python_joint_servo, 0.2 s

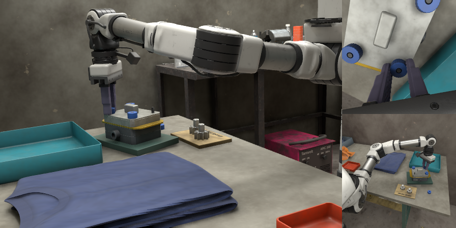R joints -34 99 81 86 82 99 144, 796 -90 97, 0 0 -100, 28 96 0, 23. Torso joints 582. Base. Camera 696 1056 328, -5 -97 -22, -100 6 -6
arm.servo_j([-0.599, 1.730, 1.413, 1.493, 1.423, 1.734, 2.511])
arm.gripper.move(0.023)
torso.move(0.582)
base.move(0.000, 0.000, 0.000)

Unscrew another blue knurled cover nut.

arm.servo_j([-0.602, 1.752, 1.433, 1.496, 1.402, 1.716, 2.030])
arm.gripper.move(0.000)
